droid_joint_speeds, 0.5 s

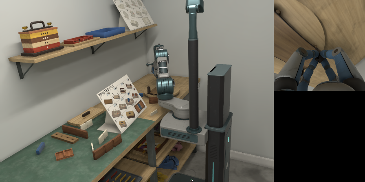R joints 19 42 44 54 -7 66 33, 510 -535 129, 16 -19 -97, 3 -98 20, 13, tips 0 -15 157, 16 0 156, 0 17 157, -17 0 157. Torso joints 578. Base. Camera -485 1410 817, 50 -79 -35, -86 -51 -9

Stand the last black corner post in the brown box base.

[0.14, -0.09, 0.15, -0.13, 0.00, -0.04, 0.03, 1.00, 0.000, -0.002, 0.002, 0.000, -0.002, 0.000, -0.002, 0.000, 0.002, 0.002, -0.002, -0.002, 0.000, 0.000, 0.000, 0.000]
